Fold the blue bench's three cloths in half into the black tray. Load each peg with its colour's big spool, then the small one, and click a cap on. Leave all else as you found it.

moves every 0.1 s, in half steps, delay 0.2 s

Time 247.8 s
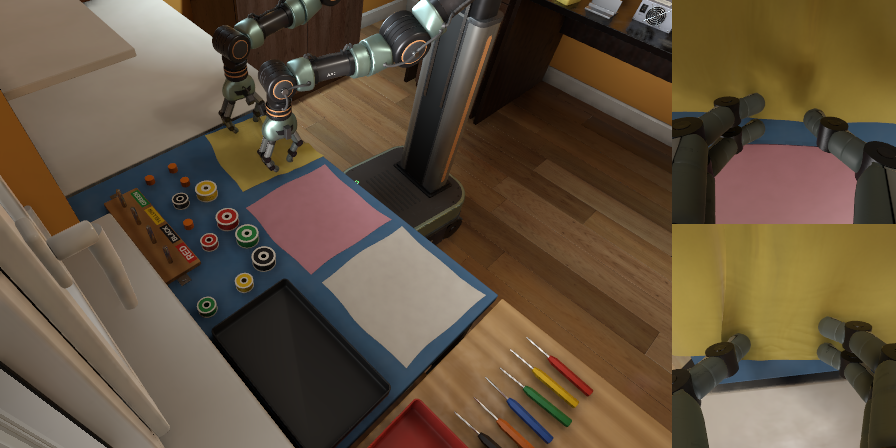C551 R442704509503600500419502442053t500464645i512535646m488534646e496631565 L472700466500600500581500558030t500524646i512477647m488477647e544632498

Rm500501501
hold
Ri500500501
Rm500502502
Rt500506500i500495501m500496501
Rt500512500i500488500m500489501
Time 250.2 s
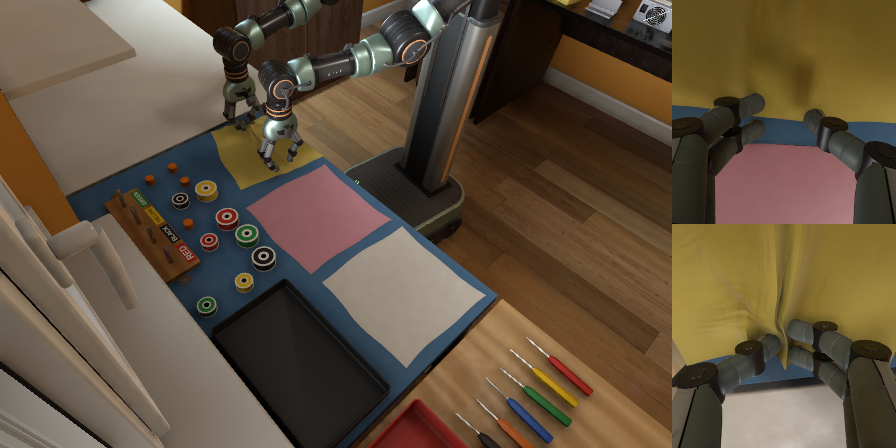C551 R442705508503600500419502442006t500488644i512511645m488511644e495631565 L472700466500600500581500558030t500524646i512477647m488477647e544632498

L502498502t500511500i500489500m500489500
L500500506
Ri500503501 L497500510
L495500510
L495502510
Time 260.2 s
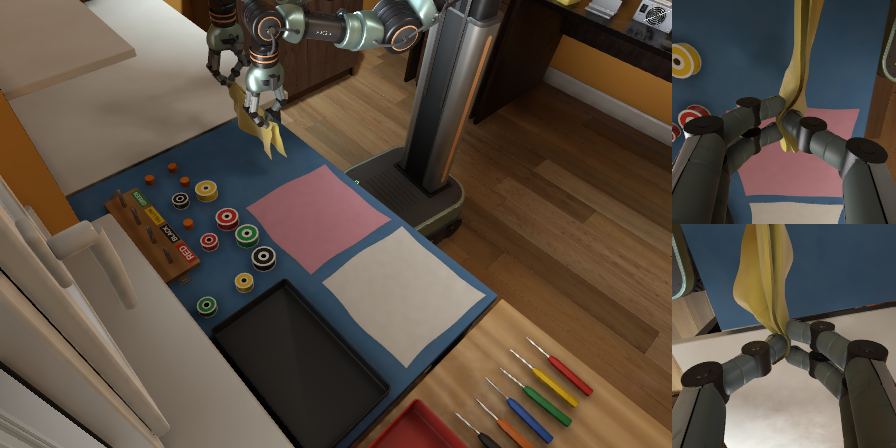C551 R437667504497600498419496442000t500494642i512508645m488508644e495625560 L464667464496600497581505558000t500507642i512494645m488494644e538623499

hold
L502498502
hold
hold
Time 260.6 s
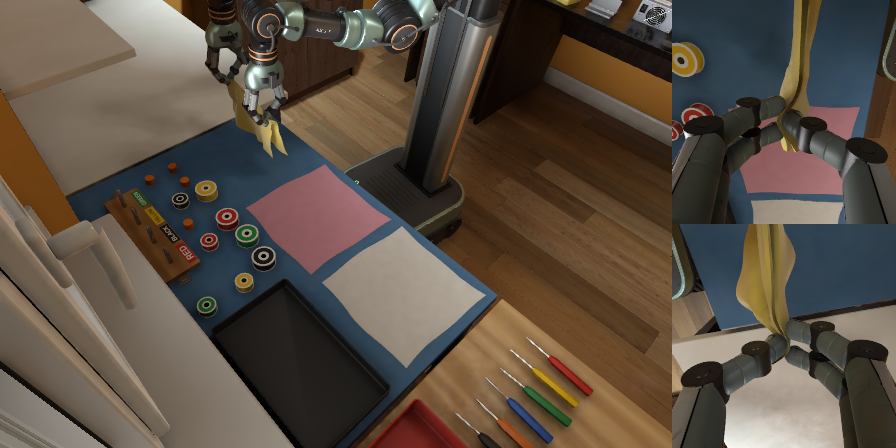C551 R437666504496600497419495442000t500494642i512508645m488508644e495626560 L464666464496600497581505558000t500507642i512494645m488494644e538623498

hold
hold
hold
hold
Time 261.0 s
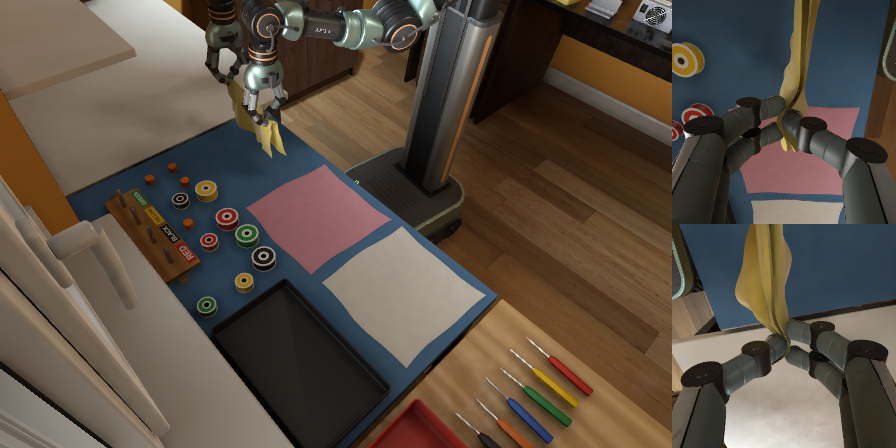C551 R436666504496600497419495442000t500494642i512508645m488508644e495626560 L464666464496600497581505558000t500507642i512494645m488494644e537623498

hold
hold
hold
hold
hold
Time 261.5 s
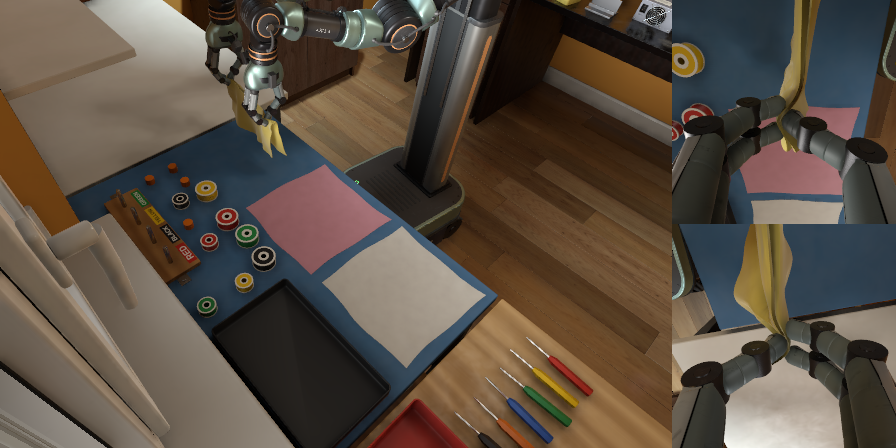C551 R437666504496600497419495442000t500494642i512508645m488508644e495626560 L464666464496600497581505558000t500507642i512494645m488494644e537623498

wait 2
B501503500
B503509501
L504498498 B506517503
R504498496502500500500 B509525504
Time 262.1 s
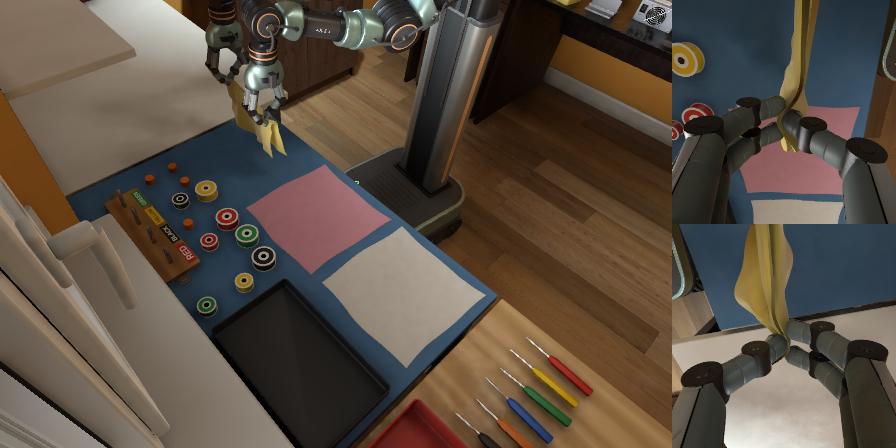C551 R437666504496600497419495442000t500494642i512508645m488508644e495626560 L464666464496600497581505558000t500507642i512494645m488494644e538623498

R504498494 B511532505
B514540506
B516546507
B518551507
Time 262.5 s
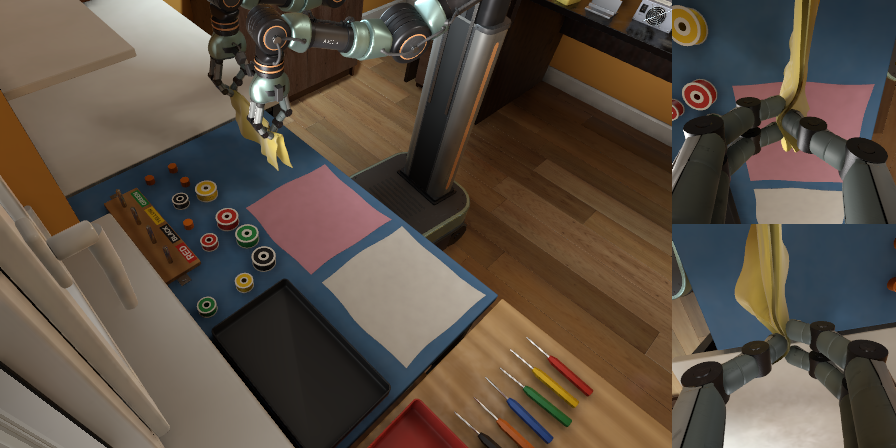C551 R441666490497600497419496441000t500494642i512508645m488508644e498625549 L469666450496600497581505559000t500507642i512494645m488494644e541623487

B519556508
B521561509
B522564509
B523566510
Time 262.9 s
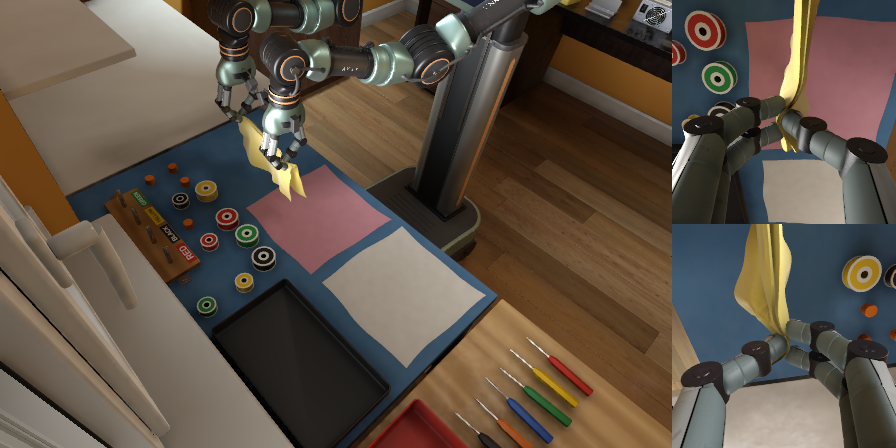C551 R450666464497600497421496439000t500494642i512508645m488508644e505625525 L478666425496600497579505561000t500507642i512494645m488494644e550623464

B523568510
B523566510
B523566510
B523565510
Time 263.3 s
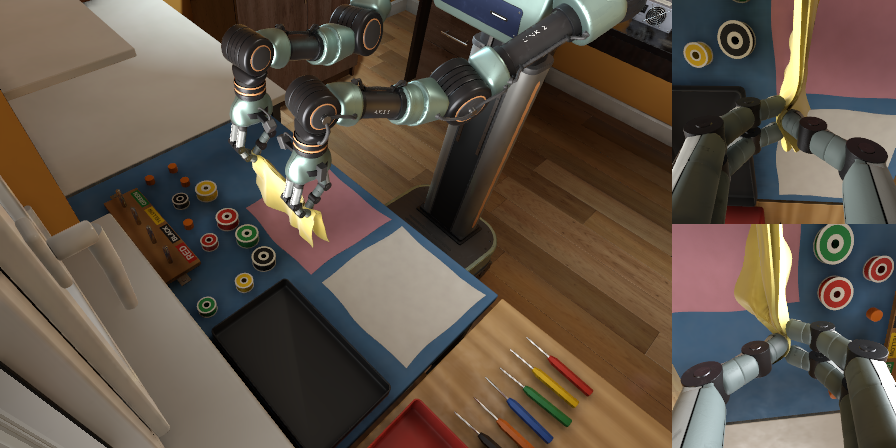C551 R462666430497600498423496437000t500494642i512508645m488508644e515625494 L492666392496600497577505563000t500507642i512494645m488494644e562623435

B521563509
B520559508
B518553508
B517549508
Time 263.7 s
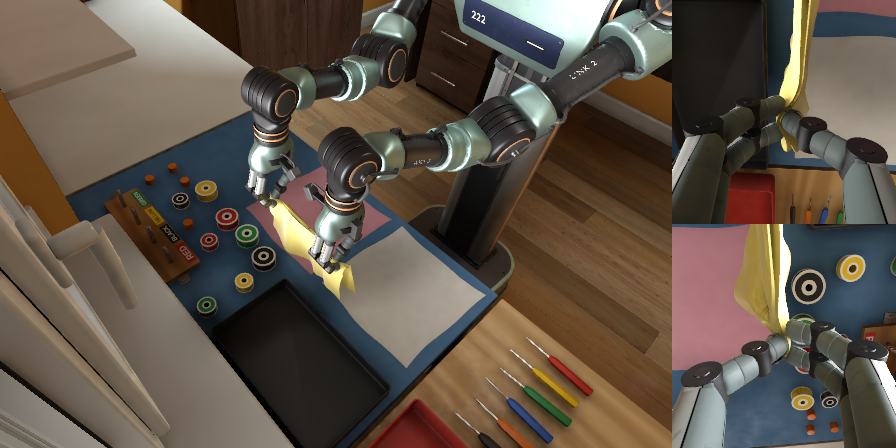C551 R475666399497600497424496435000t500494642i512508645m488508644e526625463 L505666361496600497576505565000t500507642i512494645m488494644e574623406

R500498504 B515541506
B513535505
B510528504
B507520503
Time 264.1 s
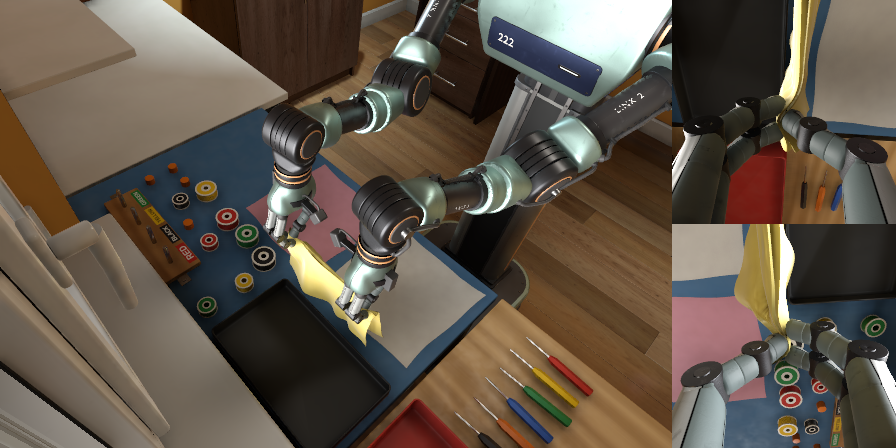C551 R484666376497600497426496433000t500494642i512508645m488508644e535625441 L516666340496600497574505567000t500507642i512494645m488494644e584623384

B504512502
hold
hold
hold
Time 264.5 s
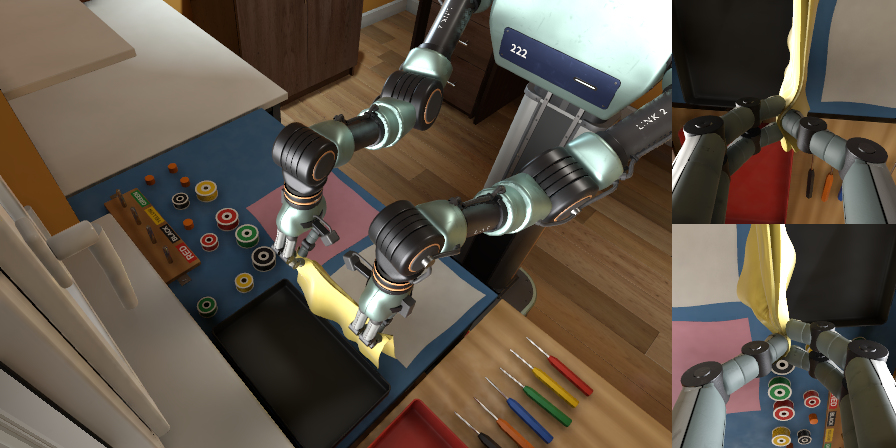C551 R488666367497600497426496432000t500494642i512508645m488508644e539625431 L520666331496600497574505567000t500507642i512494645m488494644e589623375

hold
hold
hold
hold
